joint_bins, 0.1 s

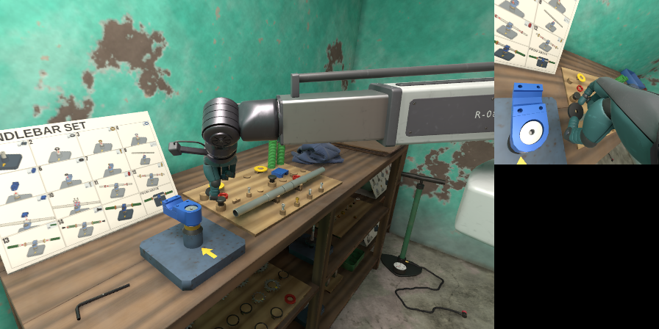R joints -57 86 153 -38 -81 87, 508 493 120, 2 0 -100, 90 -43 2, 9, tips 17 27 105, 17 70 105, 7 33 70, -8 28 64, -17 31 56. Torso joints 687. Base. Camera -53 769 433, 78 -51 -36, -55 -84 2

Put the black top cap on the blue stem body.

124 129 133 128 127 128 0 128 128 128 128 128 128 128 128 128 128 128 128 128 128 128 128 128 128 128
